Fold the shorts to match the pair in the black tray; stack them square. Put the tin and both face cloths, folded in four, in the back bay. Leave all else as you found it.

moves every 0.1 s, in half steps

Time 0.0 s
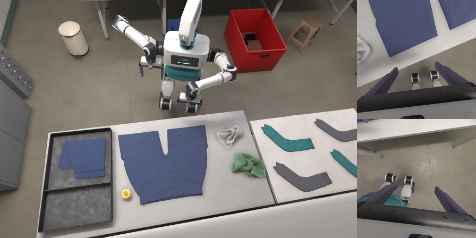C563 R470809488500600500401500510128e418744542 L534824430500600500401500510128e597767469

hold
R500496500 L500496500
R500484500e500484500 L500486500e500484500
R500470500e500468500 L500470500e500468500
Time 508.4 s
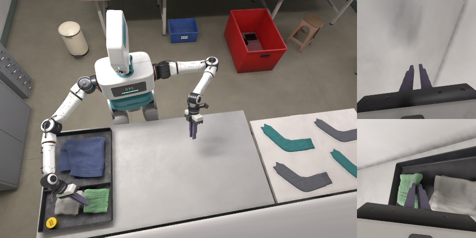C563 R385845279556575465418556490009e333789376 L540815376506582443550449430018e568764482

R515484504501500506500
R515484504
R515486504499500504500
R517486504501500506500
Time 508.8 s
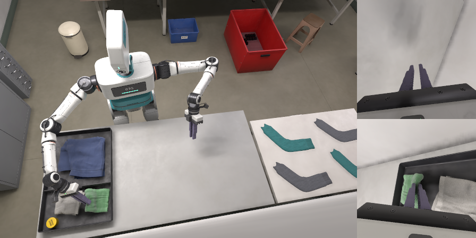C563 R389842280553577465416553489009e333788376 L540815376506582443550449430018e568764482

R519488505
R519490505502500504500
R513492503
R512494502500498503500
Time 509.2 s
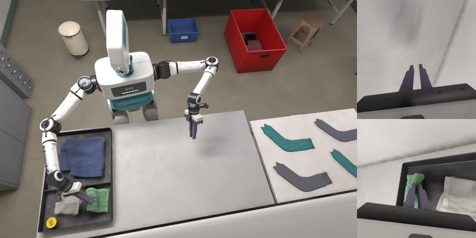C563 R392839280551579465414551490009e334786375 L540815376506582443550449430018e568764482

R506498502
hold
hold
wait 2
R498502499
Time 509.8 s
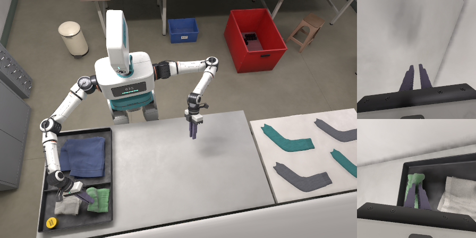C563 R393839281551579466414550489009e334786375 L540815376506582443550449430018e568764482

R496506499498502499500
R491510498500502497500
R488512495500500497500
R488514495499500494500
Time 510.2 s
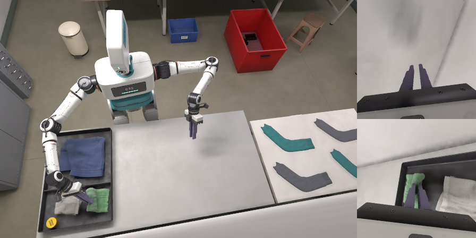C563 R391841280552578465415552489009e334787375 L540815376506582443550449430018e568764482

R487516497499502494500
R485516496499502494500
R487514497499500494500
R487516497499500494500
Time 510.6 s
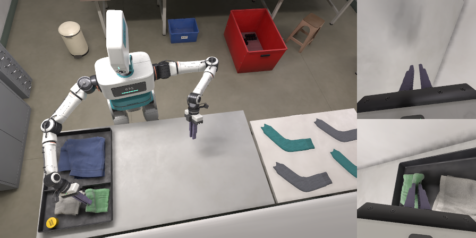C563 R388844279555575465418556490009e333790376 L540815376506582443550449430018e568764482

R488516495499502494500
R488518495499502494500
R488518495499502494500
R487518497499504494500
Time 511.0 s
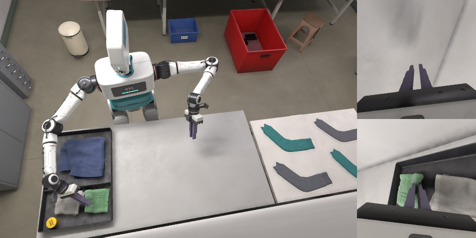C563 R386848278558573464420559490009e334792377 L540815376506582443550449430018e568764482

R488518498
R485514496500502497500
R487512497499502494500
R484510497501504496500
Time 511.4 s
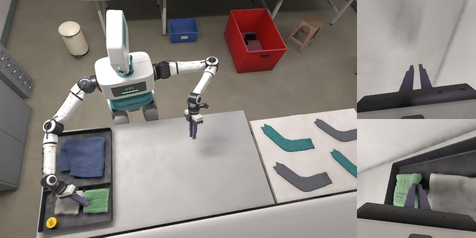C563 R383851278560571462422561491009e334794377 L540815376505582443550449430018e568764482

R481506498500504497500
R486504499
R488504498e498494499
R494502498501500498500
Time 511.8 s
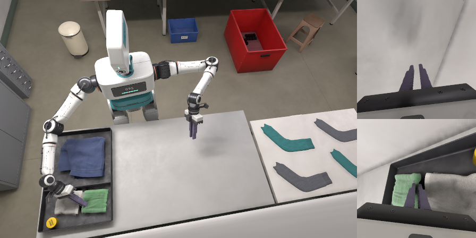C563 R380852277560570461422562492009e333794378 L540815376506582443550449430018e568764482

hold
R500500500
hold
R500500500500502500510
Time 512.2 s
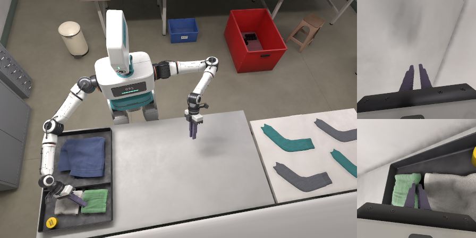C563 R379852277560570461423563493009e334794377 L540815376506582443550449430018e568764482

R502500501
R503498500500500500509
R504496501
R507496501500500500507
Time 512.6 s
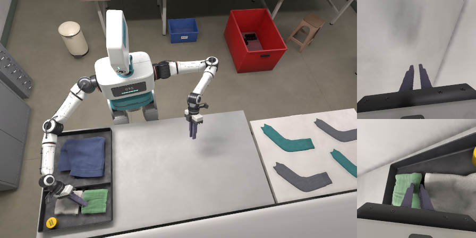C563 R380852277560570461423563493019e333794378 L540815376506582443550449430018e568764482

R506496499
R506496499
R504496501
hold
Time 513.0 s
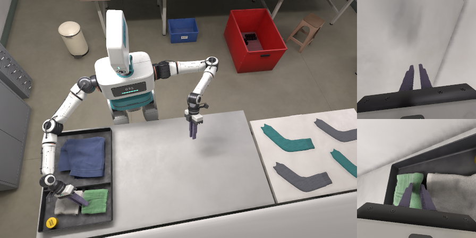C563 R381851278560570461423563493026e333794378 L540815376506582443550449430018e568764482

hold
R497498500
R493492505
R489484507
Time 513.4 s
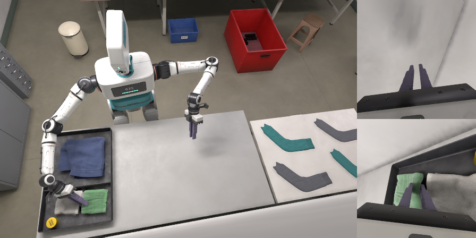C563 R380850278560570461423563493026e332793378 L540815376506582443550449430018e568764482

R485482509
R485482509
R487482510
R487482510
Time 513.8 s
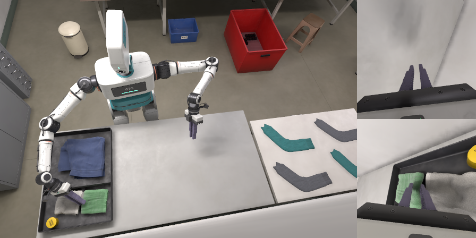C563 R377846280560570461423563493026e328791381 L540815376506582443550449430018e568764482

R485482509
R487480510
R489470514499498504500
R489462517498496509500
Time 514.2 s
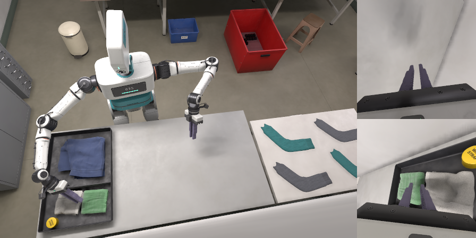C563 R374841282559570461422562492026e324789383 L540815376506582443550449430018e568764482

R489458520498496512500
R492458522498496512500
R503458528497496513500
R515460533497494516500
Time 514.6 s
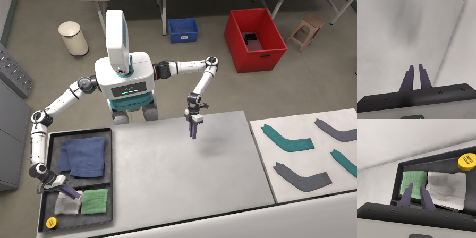C563 R373832287554575461417554489026e319784387 L540815376506582443550449430018e568764482

R521464538498492519500
R521464538498490519500
R519462537498490519500
R519462537499490517500
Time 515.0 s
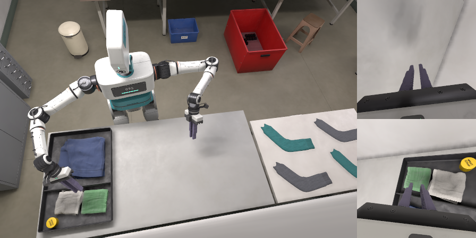C563 R378823296545581462411541482026e317780389 L540815376506582443550449430018e568764482

R519462537499492517500
R519462537496492517500e497478500
R521462538496490517500
R518464535499492517500
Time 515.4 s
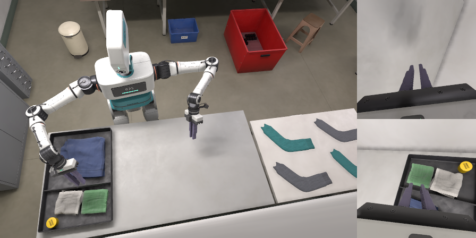C563 R382815304536586463407528475026e316776389 L540815376506582443550449430018e568764482

R512480520
R505494507500498503500
hold
hold
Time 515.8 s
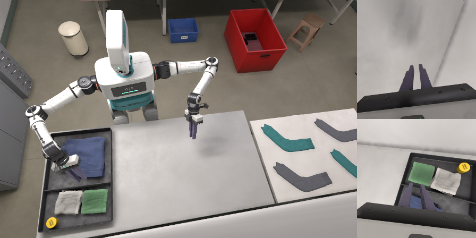C563 R383812307532587463407524473026e317775388 L540815376506582443550449430018e568764482

R500490510500498503512 L500494503500498500512
R497476523501496506531 L500488503500498500534
R493464533501494508500 L501482506
R491458539500494510540 L501478508500500500540
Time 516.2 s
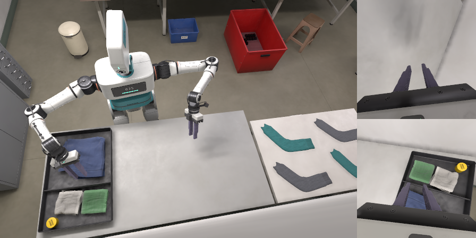C563 R382806312529589465406519470053e316773389 L540812377506582443551449431047e568764483

R491454542500494513535 L502476507500500500536
R491454542500492513533 L501474506500500500537
R494454542500492513500 L501476506
R491456542500494513520 L501476506500500500522
